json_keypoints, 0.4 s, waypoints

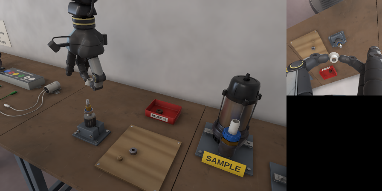R 483 -137 995, 1 4 -100, 38 92 4, 29, tips 0 -28 158, 30 111 168, 0 24 160, -30 110 168. Camera 83 -557 1274, 76 42 -50, 50 -87 3
{"arm": {"points": [481.7, -141.7, 1114.8, 474.2, -159.4, 993.9, 492.8, -114.3, 996.0], "thumb": [0.0, -28.2, 157.9], "index": [30.3, 111.5, 167.8], "middle": [0.0, 23.9, 159.9], "ring": [-30.3, 110.2, 167.9]}}

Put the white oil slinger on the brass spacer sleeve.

{"arm": {"points": [491.9, -107.9, 1084.0, 488.6, -118.3, 963.2, 498.6, -85.7, 965.0], "thumb": [0.0, -26.5, 156.7], "index": [30.3, 117.2, 163.5], "middle": [0.0, 21.4, 159.1], "ring": [-30.3, 110.1, 168.0]}}
